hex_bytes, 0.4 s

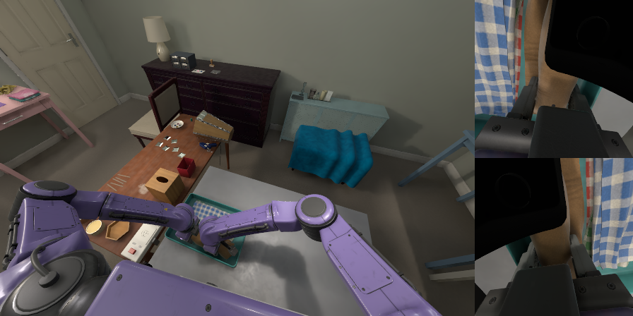R -87 774 172, 1 100 0, 37 0 93, 50. L -202 773 217, 0 100 0, -36 0 -93, 50. Base. Camera 795, 0 75 66, 100 0 0

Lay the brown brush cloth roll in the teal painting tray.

8048017C88008008006CD8027FD7CF8008008006C0800800800
